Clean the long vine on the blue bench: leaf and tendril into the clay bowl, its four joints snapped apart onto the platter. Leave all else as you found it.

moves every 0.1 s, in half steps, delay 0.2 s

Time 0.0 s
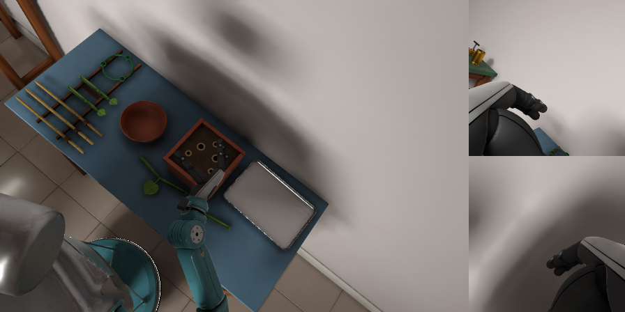C569 R506711332462505592592515537096t515488623i521606624m504606625e522736217 L368716357591521535534510406096t515512623i521394624m504394625e332719246

hold
L502502500
L510504503498502498500
L524510503496506496500e501512512
L540518506494510494500e503522520
L556524507492514492500e505530528
L574528508488520491500e504536538
L590530507486524491500e506540546
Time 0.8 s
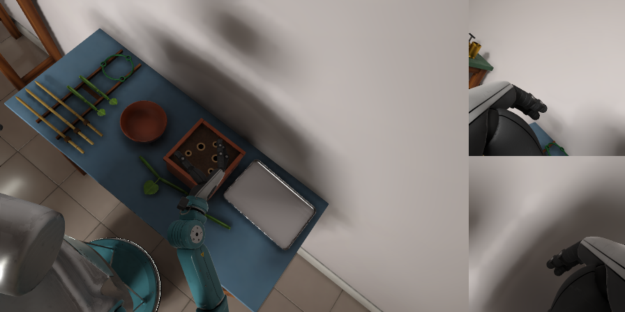C569 R506711332462505592592515537096t515488623i521606624m504606625e522737217 L375719358594519530529506404096t515512623i521394624m504394625e332723250

L604532504486526491500e507540554
L616532498486528493500e511542561
L625528493486530497500e512542569
L631524485486532501500e516542577
L633522479486532507500e520540583
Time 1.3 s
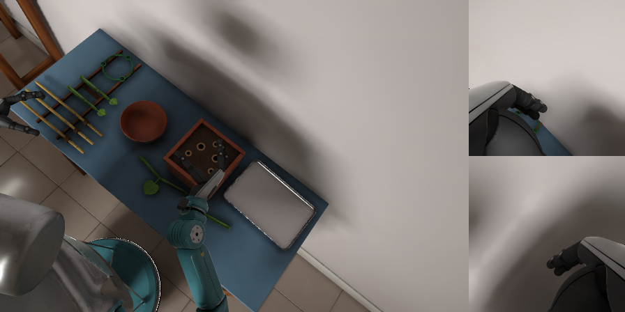C569 R506711332462505592592515537096t515488623i521606624m504606625e522736217 L405727357599513502503491400096t515512623i521394624m504394625e335734265

L632520473487532511500e521534589
L626520467493530514500e523528591
L616520462497526518500e523522591
L604518461499522522500e523514591
L592518465503516524500e523506591
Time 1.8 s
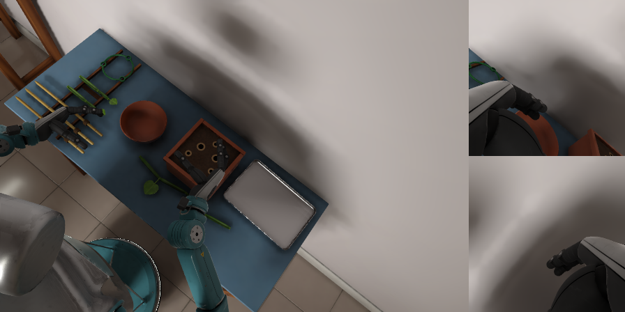C569 R506711332462505592592515537096t515488623i521606624m504606625e522737217 L436732350595520476479482404096t515512623i521394624m504394625e341743288

L578520468509512524500e523500587
L564520473513508523500e520494581
L549518479515502521500e518490575
L539516484515500519500e516486569
L528512492517498515500e513484563
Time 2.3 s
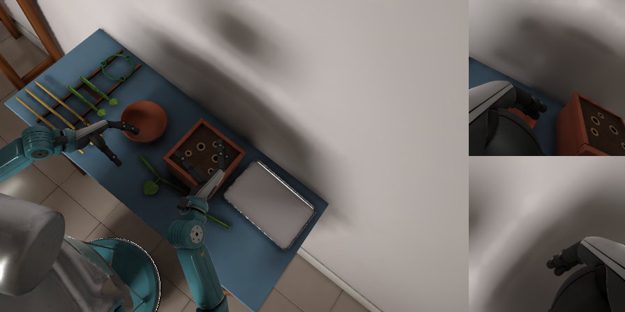C569 R506711332462505592592515537096t515488623i521606624m504606625e522736217 L457738341585540467472483406096t515512623i521394624m504394625e347743310

L520510497517496511500e511482557
L514508499516494509500e507482548
L510506503516496507500e508482538
L508504502514496505500e504484530
L504502502510496503500e505488524
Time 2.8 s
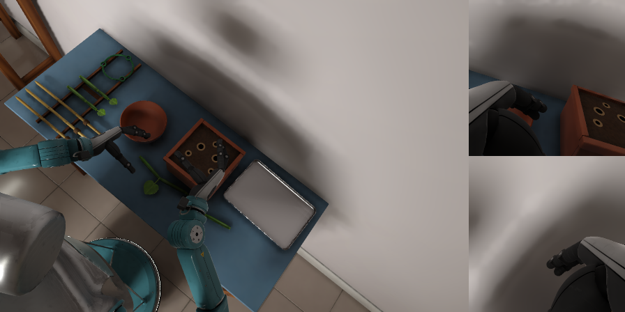C569 R506711332462505592592515537096t515488623i521606624m504606625e522736217 L463742340581555478477495403096t515512623i521394624m504394625e349739323

L502502502506498502500
hold
hold
hold
Ri499500500m500496500
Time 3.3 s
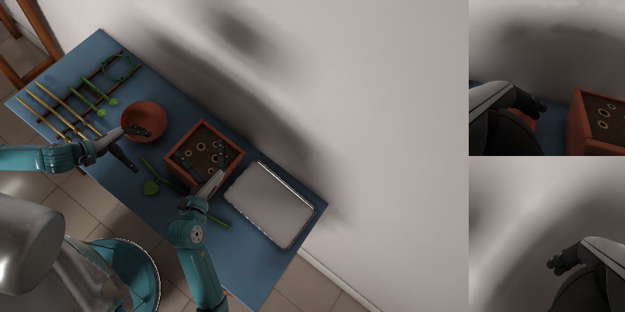C569 R506711332462505592592515537096t515488623i521606624m504606625e522736217 L464742341580557482479500402096t515512623i521394624m504394625e350737326

Ri497500500m500476497
Ri496500500m501449480
Ri495500500m502445456
Rm502466456
Rm501488473
hold
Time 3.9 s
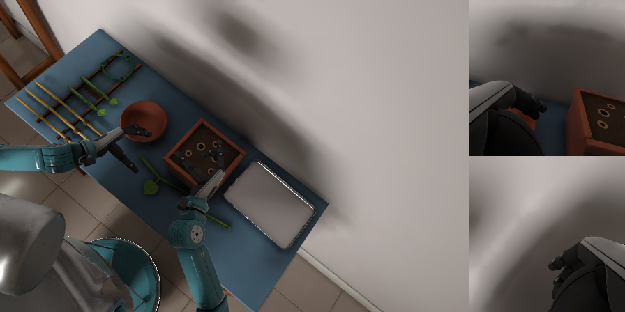C569 R506711332462505592592515537073t515488623i516605624m506546586e522736217 L464742341580557482478500402096t515512623i521394624m504394625e350737326

Rm500499495
Rm500499496
hold
Li499500500m500508500
Li497500500m500530494
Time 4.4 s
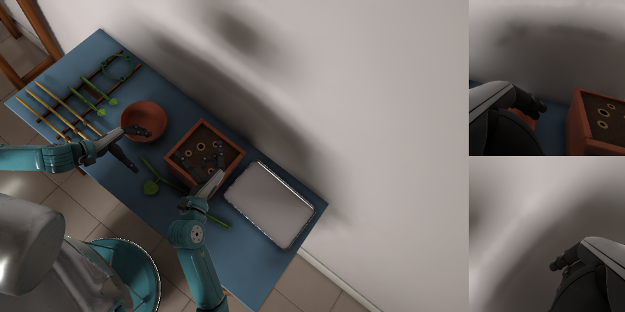C569 R506711332462505592592515537072t515488623i515605624m506543575e522736217 L464742341580557482478500402096t515512623i521394624m504394625e350737326

Li495500500m501553474
Li495500500m502551453
Lm502530457
Lm501510475
Lm500501492
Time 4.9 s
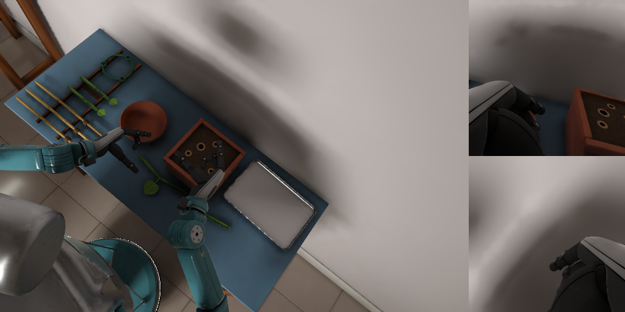C569 R506711332462505592592515537072t515488623i515605624m506543574e522736217 L464742341580557482478500402072t515512623i515395624m506455579e350737326

Lm500501498
Lm500500499
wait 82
R504494498500498498500t500502501i500492502 L502508500t500498501i500508502
R510488499500496496500t500507502i500487502 L504518498t500493502i500513502
R520478497501494490500t500512501i500484501 L506534492t500488501i500516501e499508486
R526470495501492486500t500512501i500488500 L511548491t500488501i500512500e501512480
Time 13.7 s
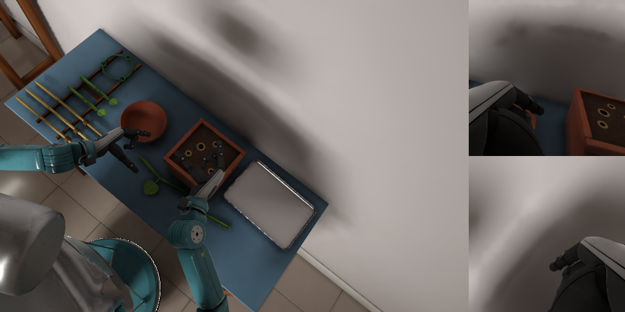C569 R506710332461505592591514538069t515489623i515601625m506543574e524735217 L464743341580557482478500402069t515511623i515399625m506456574e350738326

R534462492501488484500t500510500i500490500 L513562489t500490500i500510500e504516470
R538456492501486482500i500488500 L515568487i500512500e506520464
R536458492501488482500i500489500 L513566487t500496498i500512500e508518466
R530464494501490484500t500502498i500489500 L511556491t500492499i500510500e507516472
R522474495501492490500t500508499i500495500 L508540492t500490500e505510480
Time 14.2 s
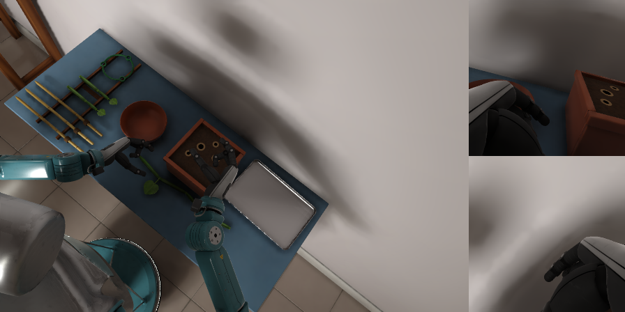C569 R515700330453511587588500547041t515504625i515578626m506543574e536721212 L468760338580557482478500402042t515496625i515422626m506456574e351742318

R516484497500494494500t500510500i500496500 L506526494t500488500i500503500e505506488
R508492498t500511500 L502512498t500489500e502502494
R502498500500500498500t500511500 L500504500t500498500i500505499e500502498
Rt500502500i500495499 Lt501490499i501515497m500500497
Rt500511498i501486497m500500498 Lt500497500i499500500m501500500
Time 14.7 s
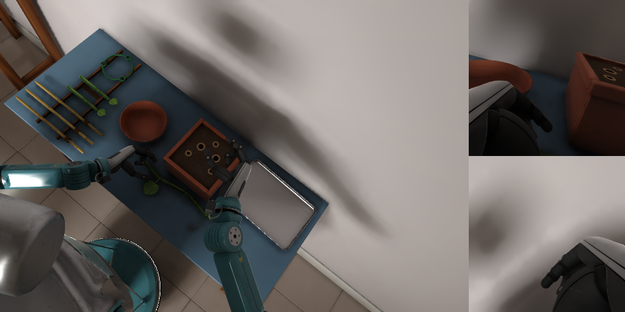C569 R518696329450514585586495551026t515517625i515572626m506543574e540714210 L469766336580557482478500402024t515481624i515428625m506456574e352743315

Rt500503500i499500500m500501500 Lt500492499i500504499m500500499
Rt500507499i500496499m500501500 Lt499501500i499492501m500500502
Rt500500501i499507501m500500501 L500502502
L500506504502500500500m500500501
L500508506
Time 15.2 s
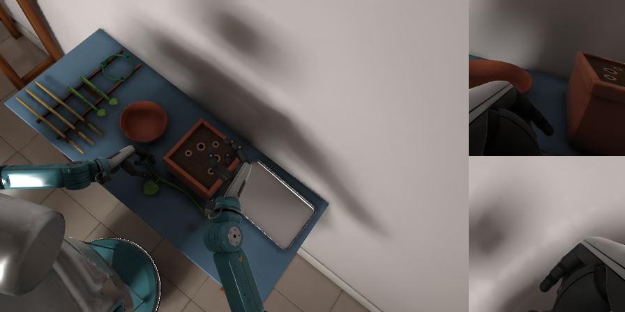C569 R518696329450514585586494551016t515524624i516566624m506544574e540715210 L469766337580557482478500402019t515477624i515430625m506456574e352743315

Rt500499500 L500508506
L500508504
L500510504
L500512502
L500512500
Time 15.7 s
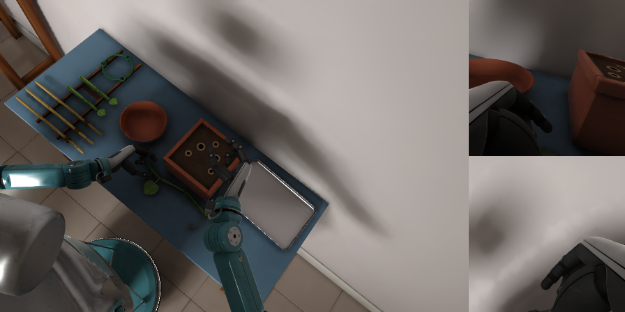C569 R518696329450514586586494551019t515523624i515570625m506543574e540715210 L469768338580558483478501402021t515478624i515428625m506456574e352744315

L500510498
L500510500
L498512500
L498512500
L500510500
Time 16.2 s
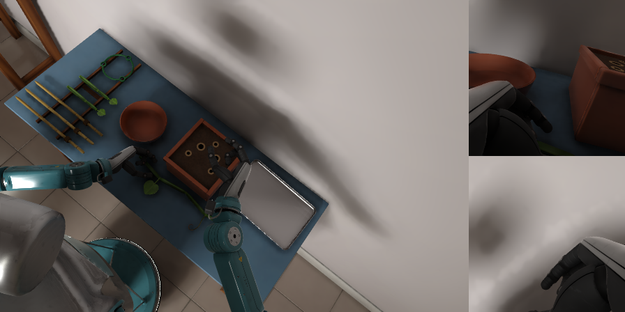C569 R518696329450514586586494551019t515523624i515570625m506543574e540715210 L469771338580558483478501402021t515478624i515428625m506456574e352744314

L502510502
L500512502
L500500500500500500500
hold
hold
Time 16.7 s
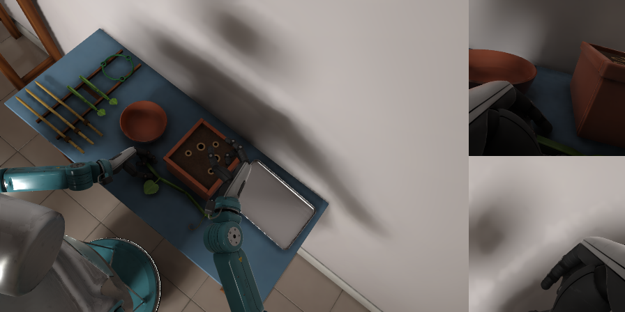C569 R518696329450514586586494551019t515523624i515570625m506543574e540715210 L469772338580557483478501402021t516478624i515429625m506456574e353744313

hold
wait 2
L496500496t498500501
L490498491
L481498481
L472500470
